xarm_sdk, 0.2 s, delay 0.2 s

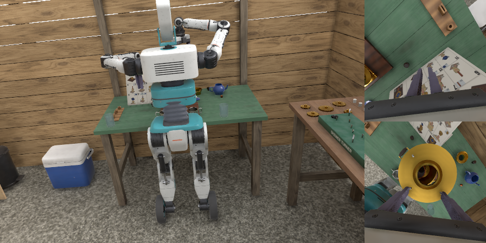R 357 -73 1135, 0 -1 -100, 62 -79 1, 104. L 540 300 897, 0 0 -100, 50 86 0, 19. Base. Camera -1606 -114 1619, 89 4 -45, 0 -100 -10
right.set_servo_cartesian([357.3, -73.5, 1135.1, 179.7, 0.4, 38.2])
right.set_gripper_position(689)
left.set_servo_cartesian([540.1, 300.0, 897.4, -179.8, -0.1, 149.8])
left.set_gripper_position(124)
base.move(0.0, 0.0, 0.0)

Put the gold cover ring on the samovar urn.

right.set_servo_cartesian([344.4, -46.6, 1116.2, 179.7, 0.0, 44.0])
right.set_gripper_position(614)
left.set_servo_cartesian([540.1, 299.8, 897.5, -179.8, 0.0, 149.8])
base.move(-0.2, 0.0, 0.0)
